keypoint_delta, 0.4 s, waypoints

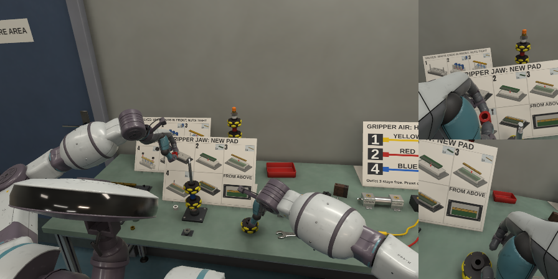R 126 730 881, -30 94 16, 44 -1 90, 20, tips 24 30 133, 25 87 135, 9 54 93. L -168 534 1030, 41 91 0, -2 1 -100, 6, tips 25 -39 132, 27 -75 135, 9 -56 79. Base. Camera 798, -3 41 91, 100 6 0

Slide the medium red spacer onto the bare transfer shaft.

R500500500497500496501500504t500499500i500500500m500500500 L530478477499500496502500483t501495498i501506497m500500499
